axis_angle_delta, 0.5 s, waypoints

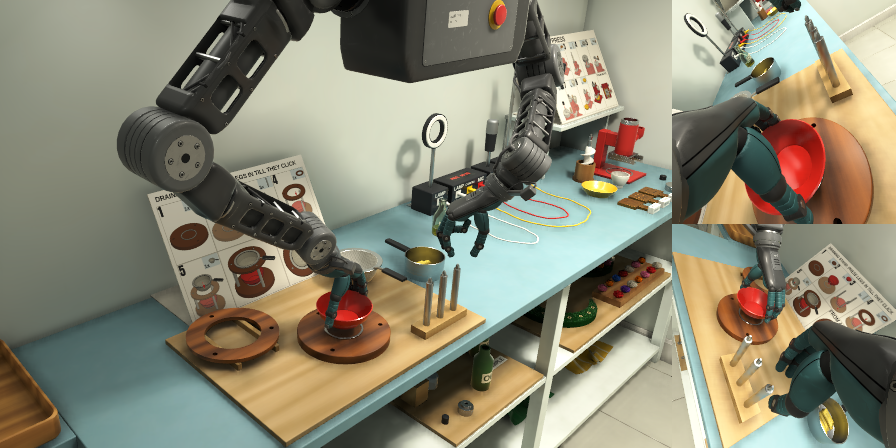R -35 -118 954, 0 1 -100, 77 64 0, 32, tips 15 23 125, 24 70 125, 7 70 125, -10 40 66. L 68 117 861, 0 0 -100, -25 97 0, 96, tips 15 16 122, 22 -109 122, 4 -103 125, -13 -101 121. Base. Camera -708 892 1538, 66 -63 -41, -69 -73 2

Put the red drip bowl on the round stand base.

right position: 0.0 0.0 0.0; gripper: 3.2; thumb: 0.0 0.0 0.0; index: 0.0 -0.1 0.0; middle: 0.0 0.0 0.0; ring: 0.0 0.0 0.0
left position: 0.0 -0.2 0.0; rotation: 0.70 0.71 -0.06 0.2; gripper: 9.2; thumb: -0.4 -1.1 0.2; index: -0.1 1.4 0.4; middle: 0.1 1.0 0.1; ring: 0.0 0.5 0.1
base: 0.0 0.0 0.0
